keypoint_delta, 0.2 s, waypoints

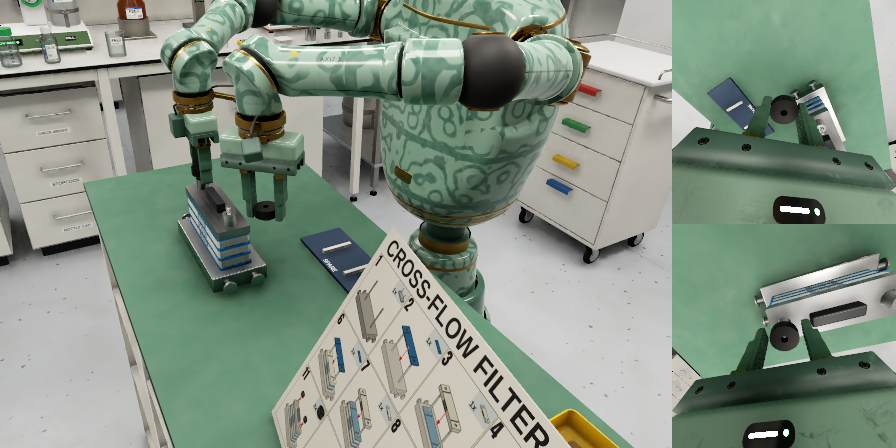R -236 449 921, 1 100 -1, 46 -1 -89, 47. L -93 410 714, 2 100 -1, -97 2 25, 34. Base. Camera 591, 2 52 86, 100 -3 0

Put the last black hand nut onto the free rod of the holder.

R500500499498500500504501503 L500500500511500497490500503 B500500500
